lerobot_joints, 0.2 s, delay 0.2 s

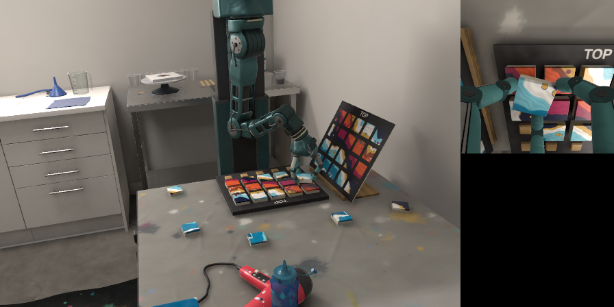R joints -28 -17 135 21 -84 150, 275 149 81, 1 -1 -100, -46 -89 0, 58, tips 0 -38 152, 32 19 152, -32 19 152. Torso joints 661. Base. Camera 1509 -319 705, -92 15 -37, 18 98 -6
{"j1.pos": -28.5, "j2.pos": -16.5, "j3.pos": 135.1, "j4.pos": 20.9, "j5.pos": -84.3, "j6.pos": 149.9, "grip.pos": 39, "thumb_x.pos": 0.0, "thumb_y.pos": -37.8, "thumb_z.pos": 152.0, "index_x.pos": 32.3, "index_y.pos": 18.6, "index_z.pos": 152.1, "middle_x.pos": -32.4, "middle_y.pos": 18.7, "middle_z.pos": 152.2, "t1.pos": 660.7, "forward.pos": 0.0, "left.pos": 0.0, "turn_left.pos": 0.0}

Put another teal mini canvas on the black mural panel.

{"j1.pos": -56.2, "j2.pos": -27.7, "j3.pos": 142.0, "j4.pos": 12.5, "j5.pos": -76.4, "j6.pos": 162.4, "grip.pos": 29, "thumb_x.pos": 0.0, "thumb_y.pos": -32.3, "thumb_z.pos": 150.4, "index_x.pos": 25.3, "index_y.pos": 13.6, "index_z.pos": 150.1, "middle_x.pos": -25.7, "middle_y.pos": 14.6, "middle_z.pos": 150.0, "t1.pos": 660.7, "forward.pos": -0.2, "left.pos": 0.0, "turn_left.pos": 0.0}
